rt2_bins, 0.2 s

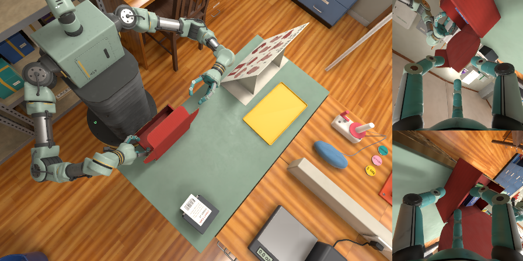R 490 -131 930, 0 60 -80, -1 80 60, 55, tips 0 -36 147, 31 18 147, -31 18 147. L 531 203 1024, 18 -97 -14, 28 18 -94, 59, tips 0 38 147, 33 -19 147, -32 -19 147. Base. Camera 751 -182 1919, -13 28 -95, 73 68 10

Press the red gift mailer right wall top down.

0 128 128 128 128 128 128 159 128 128 128 128 128 128 128 128 128 132 123 123 116 171 133 148 128 128 128 128 128 128 128 128 128 128 128 128
